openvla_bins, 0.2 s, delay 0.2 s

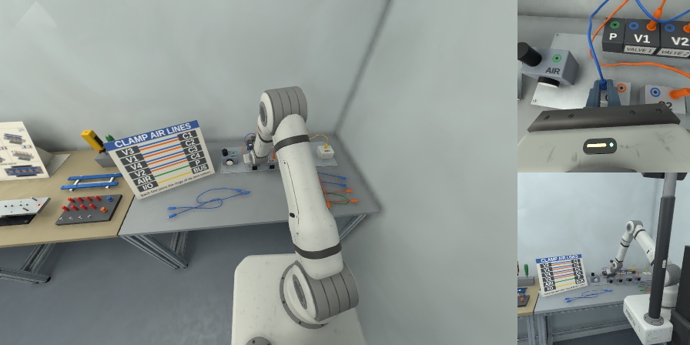R -43 -83 983, -21 -4 98, 95 -23 19, 11. Base. Camera 755, 0 -65 -76

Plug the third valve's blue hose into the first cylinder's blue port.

128 129 129 129 128 128 49 128 128 128
